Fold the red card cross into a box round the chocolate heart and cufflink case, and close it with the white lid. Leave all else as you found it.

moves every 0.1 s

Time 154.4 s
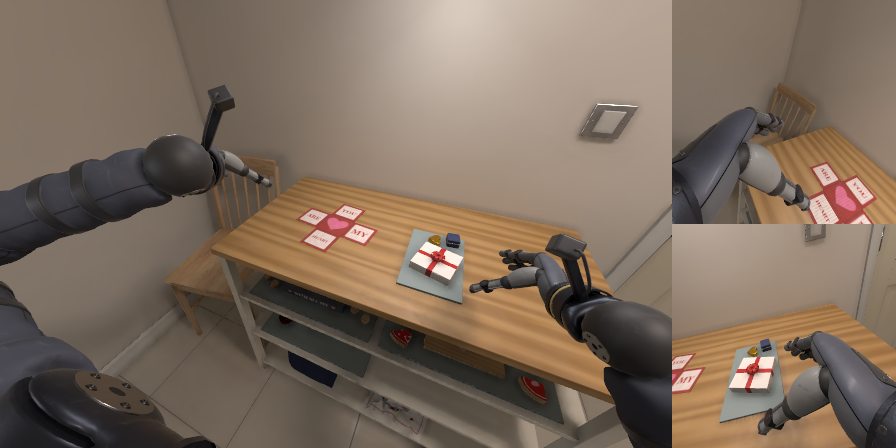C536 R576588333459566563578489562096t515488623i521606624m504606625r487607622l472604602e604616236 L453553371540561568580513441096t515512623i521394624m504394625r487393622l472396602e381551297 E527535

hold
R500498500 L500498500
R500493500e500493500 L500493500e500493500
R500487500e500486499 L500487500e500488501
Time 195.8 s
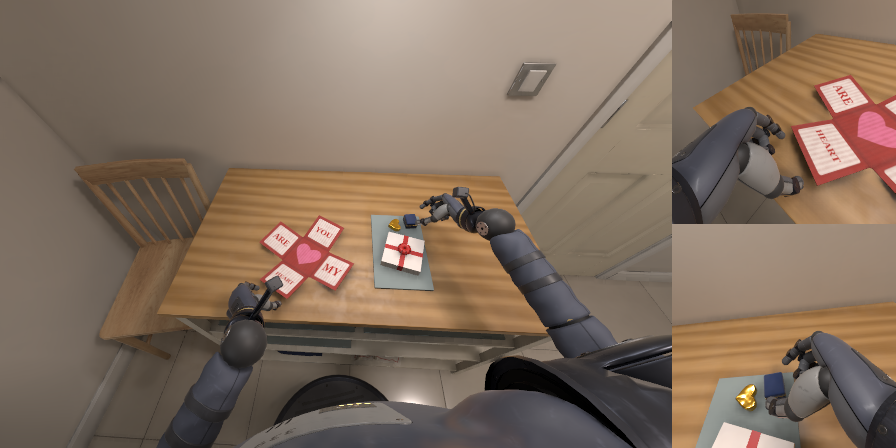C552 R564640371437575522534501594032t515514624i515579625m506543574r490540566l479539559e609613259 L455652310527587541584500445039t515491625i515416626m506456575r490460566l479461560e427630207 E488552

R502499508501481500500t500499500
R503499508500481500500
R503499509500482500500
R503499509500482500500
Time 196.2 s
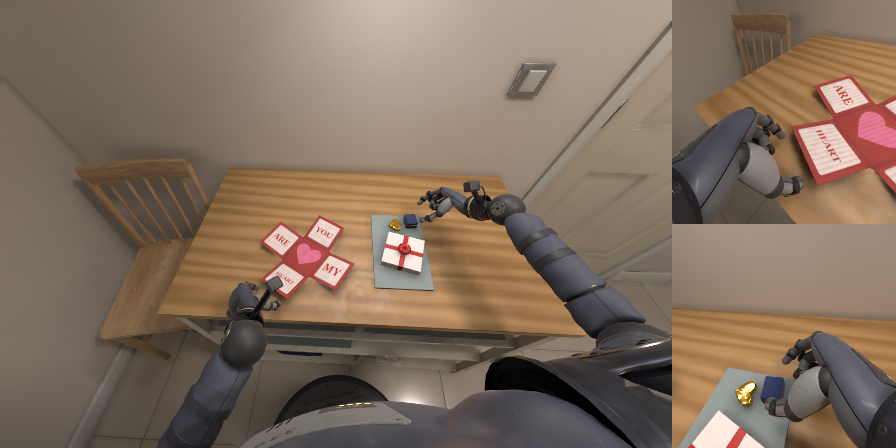C552 R566640374433575504506500600035t515512624i515581625m506543574r490540566l479539559e616603269 L455652310527587541584500445039t515491625i515416626m506456575r490460566l479461560e427630207 E488552

R502500507500482500500
R500499504500489500500
R499499501500496500500
hold
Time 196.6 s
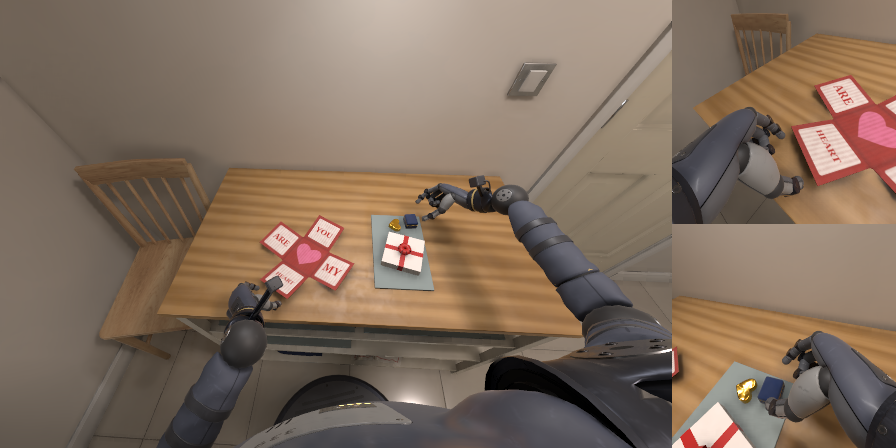C552 R566640375434574495492500600035t515512624i515581625m506543574r490540566l479539559e614603275 L455652310527587541584500445039t515491625i515416626m506456575r490460566l479461560e427630207 E488552

hold
R494510498500503500500t500497500i500503500
R489519496500505500500 L500500500
R489522496500504500500
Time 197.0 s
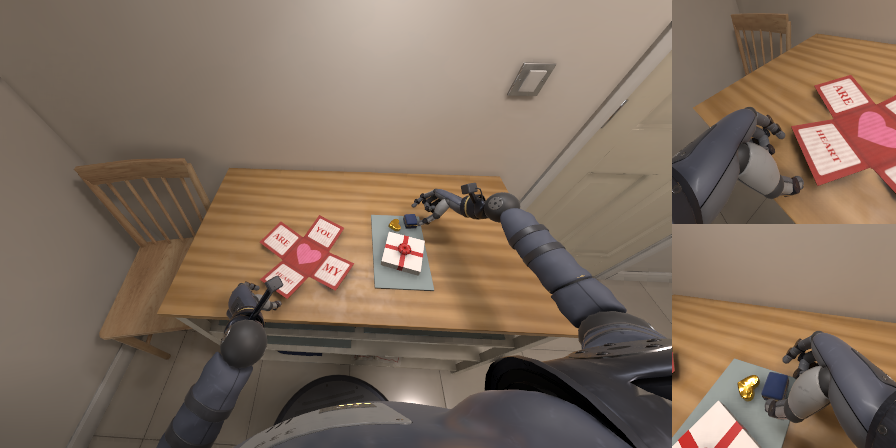C552 R563645374433574497497501600039t515510624i515584625m506543574r490540566l479539559e612605273 L455652310527587541584500445039t515491625i515416626m506456575r490460566l479461560e427630207 E488552

R492519498
R494517499
R496513500
R498507500
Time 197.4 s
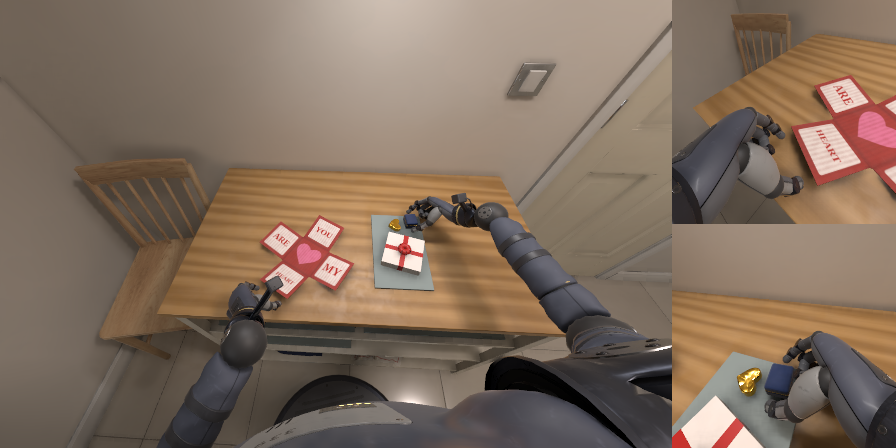C552 R561652374433574498498500600039t515510624i515584625m506543574r490540566l479539559e609608272 L455652310527587541584500445039t515491625i515416626m506456575r490460566l479461560e427630207 E488552

hold
hold
Rt500504500i500496500
Rt500512500i500488500
Rt500512500i500488500
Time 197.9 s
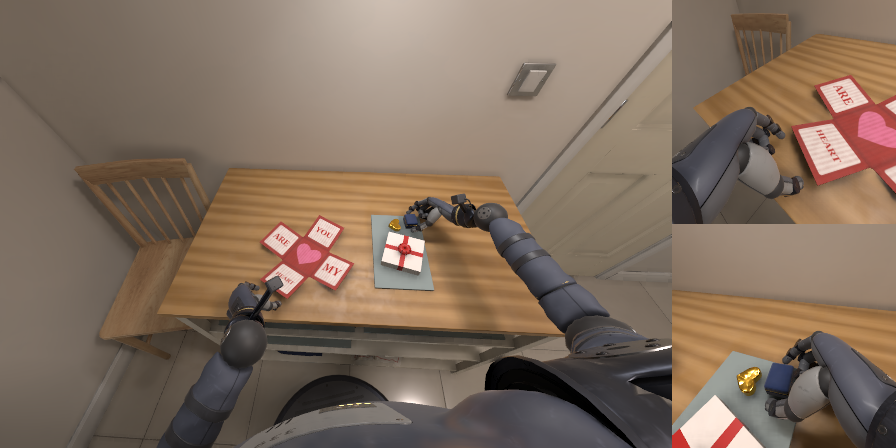C552 R561652374433574498498500600033t515513625i515580625m506543574r490540566l479539559e609608273 L455652310527587541584500445039t515491625i515416626m506456575r490460566l479461560e427630207 E488552

Rt500511500i500489500
Rt500502500i500495500
Rt500501499
Rt501505498i501492498m500500498r500500498l500500498
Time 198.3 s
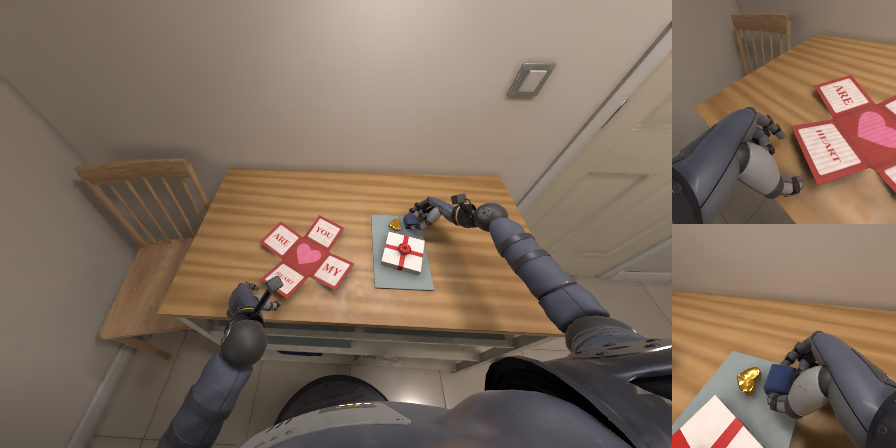C552 R561652374433574498498500600025t515519624i515573626m506543574r490540566l478539559e609608273 L455652310527587541584500445039t515491625i515416626m506456575r490460566l479461560e427630207 E488552

Rt501511498i501489498m500500497r500500497l501500497
Ri501490498m500500497
Rt501513498i501489498m500500497r500500497l501501497
Rm500500497r500500497
Rm500500497l500500498
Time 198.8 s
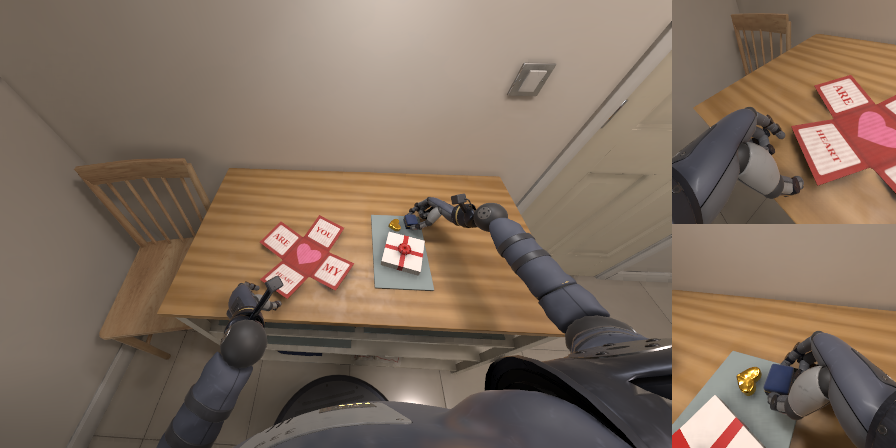C552 R561652374433574498498500600023t515520624i515572625m506543570r490540562l479540555e609608273 L455652310527587541584500445039t515491625i515416626m506456575r490460566l479461560e427630207 E488552

Rm500500497r500500497l500500498
hold
Rm500500497r500501497l500501498
R499497500
R500485500
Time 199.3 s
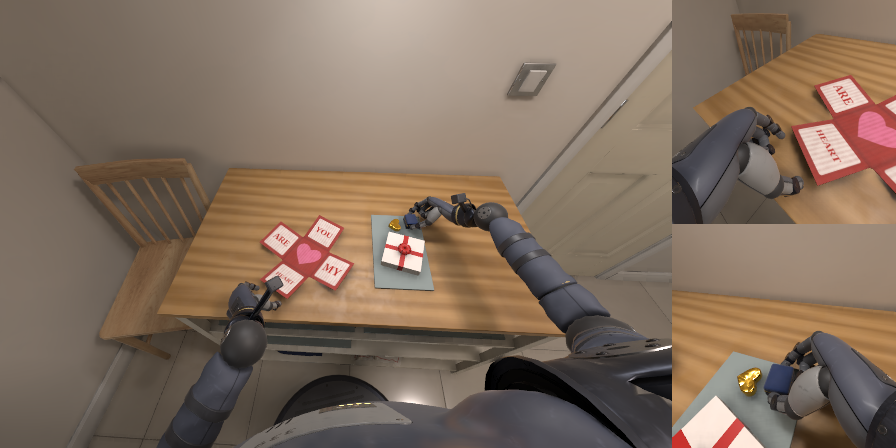C552 R561651374433574498498501600023t515520624i515572625m507543565r490541558l478541552e609608273 L455652310527587541584500445039t515491625i515416626m506456575r490460566l479461560e427630207 E488552

R498472499m500501498r500501499l500501499
R488466495500503500500
R475468491500506500500
R463477488500507500500m500501499r499501499
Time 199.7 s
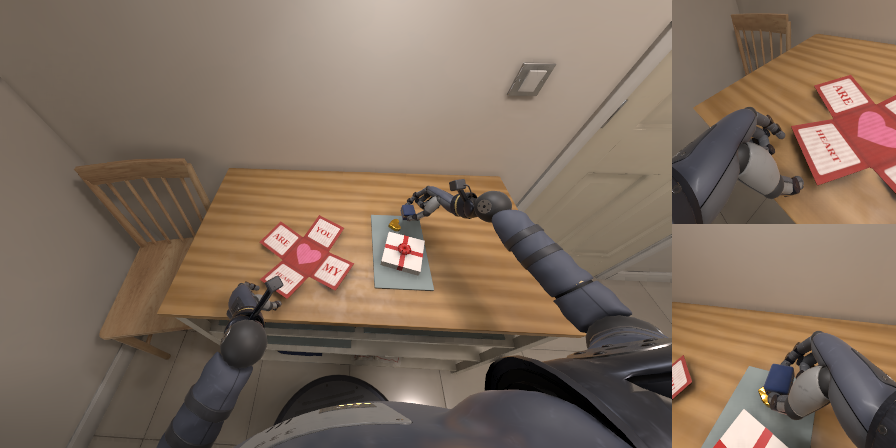C552 R553637371434575502504500600024t515520624i515572625m507544563r490542557l478542551e614604271 L455652310527587541584500445039t515491625i515416626m506456575r490460566l479461560e427630207 E488552

R457488486500507500500e488516494
R455495485500509501500
R455498485500512501500
R454500485500512500500
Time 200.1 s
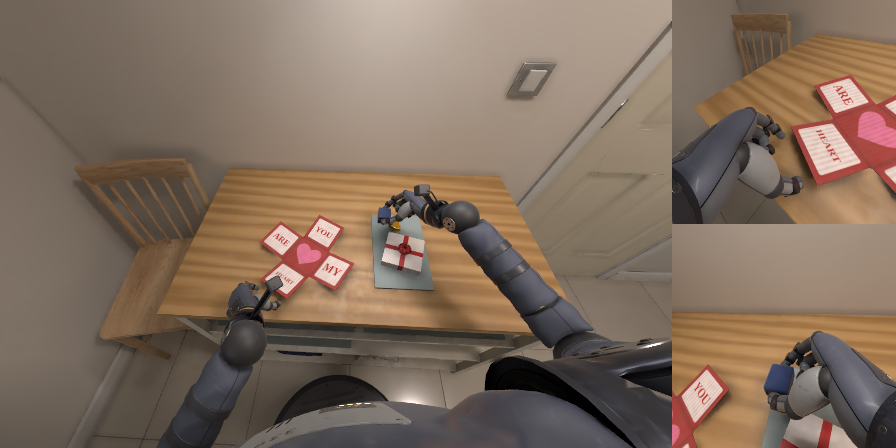C552 R536635365434574510516500599024t515520624i515572625m506545562r490542556l478542551e605614268 L455652310527587541584500445039t515491625i515416626m506456575r490460566l479461560e427630207 E488552

R453500485500511500500
R452500484500511500500
R452500484500512500500
R451500484500511500500
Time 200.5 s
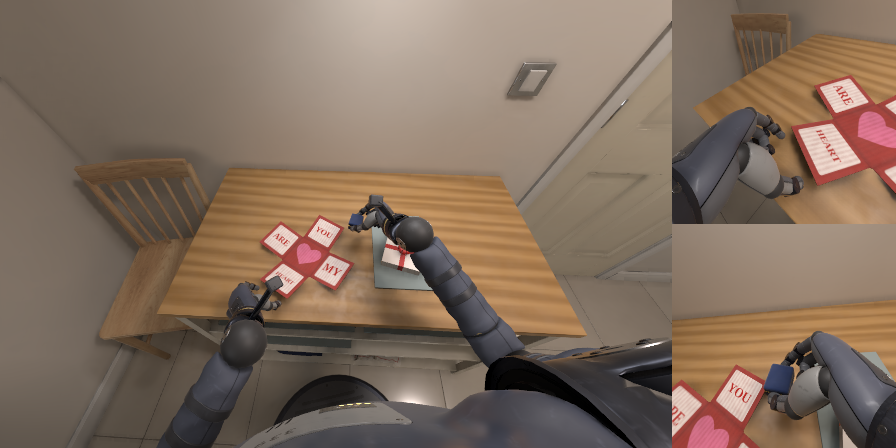C552 R513635358437574523535501594024t515520624i515572625m506545562r490542556l478542551e583627263 L455652310527587541584500445039t515491625i515416626m506456575r490460566l479461560e427630207 E488552

R452500484500511499500e445516490
R454500485500512499500e457509498
R457501486500512500500e471503508
R459504487501509500500e484499517
